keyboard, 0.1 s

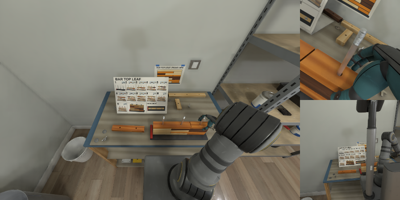R 335 578 327, -36 93 0, 0 -1 100, 54, tips 13 5 105, 18 72 105, 3 72 105. Base. Head 0 47. Camera 713, 0 73 68, 100 0 0

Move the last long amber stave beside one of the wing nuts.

> a1 r21
